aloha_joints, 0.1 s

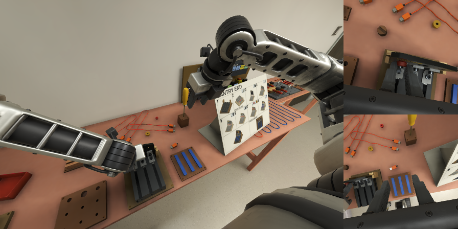R joints 91 68 -69 131 -94 96 -118, 385 -250 310, 37 0 -93, 0 -100 0, 44. L joints 108 4 -130 118 -123 62 -54, 398 20 115, 50 0 -87, 0 -100 -1, 17. Torso joints 473. Base. Camera 117 -35 536, 70 -31 -64, -41 -91 0
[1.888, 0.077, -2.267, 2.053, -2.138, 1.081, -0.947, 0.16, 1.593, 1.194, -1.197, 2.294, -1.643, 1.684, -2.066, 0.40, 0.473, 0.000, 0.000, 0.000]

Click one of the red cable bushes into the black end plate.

[1.887, 0.080, -2.271, 2.051, -2.151, 1.080, -0.944, 0.00, 1.592, 1.193, -1.198, 2.293, -1.644, 1.684, -2.067, 0.40, 0.473, 0.000, 0.000, 0.000]
